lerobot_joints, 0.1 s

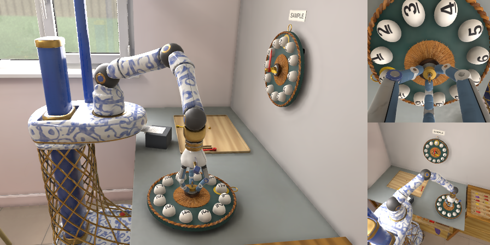R joints 24 65 -48 81 53 55 127, 396 -443 74, 1 -4 -100, -85 53 -2, 28, tips 0 -21 146, 20 11 147, -18 11 146. Torso joints 583. Base. Camera 258 -1267 660, 11 92 -38, 99 -11 3
{"j1.pos": 23.9, "j2.pos": 65.4, "j3.pos": -47.9, "j4.pos": 81.3, "j5.pos": 53.3, "j6.pos": 55.2, "j7.pos": 127.4, "grip.pos": 20, "thumb_x.pos": 0.0, "thumb_y.pos": -21.2, "thumb_z.pos": 146.4, "index_x.pos": 20.2, "index_y.pos": 11.1, "index_z.pos": 146.9, "middle_x.pos": -18.4, "middle_y.pos": 11.0, "middle_z.pos": 145.8, "t1.pos": 583.1, "forward.pos": 0.0, "left.pos": 0.0, "turn_left.pos": 0.0}

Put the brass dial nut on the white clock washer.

{"j1.pos": 23.9, "j2.pos": 65.4, "j3.pos": -47.9, "j4.pos": 81.3, "j5.pos": 53.3, "j6.pos": 55.2, "j7.pos": 127.3, "grip.pos": 22, "thumb_x.pos": 0.0, "thumb_y.pos": -23.6, "thumb_z.pos": 146.2, "index_x.pos": 21.2, "index_y.pos": 11.5, "index_z.pos": 146.4, "middle_x.pos": -19.0, "middle_y.pos": 11.1, "middle_z.pos": 145.8, "t1.pos": 583.2, "forward.pos": 0.0, "left.pos": 0.1, "turn_left.pos": 0.0}
